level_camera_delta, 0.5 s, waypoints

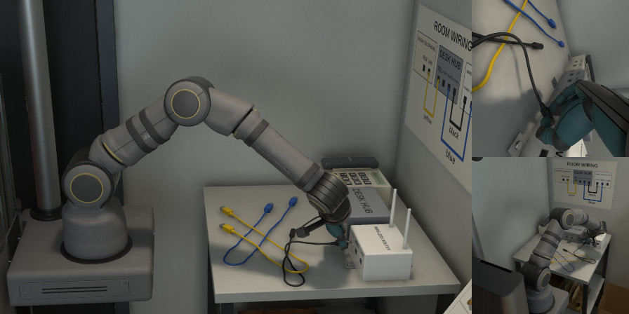R 244 738 1267, 42 91 3, -7 0 100, 3, tips 15 27 90, 15 48 92, 5 38 53. Base. Camera 767, 1 39 92, 100 -2 0

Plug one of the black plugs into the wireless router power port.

R490500498500500500497t500503499i501496498m500500500
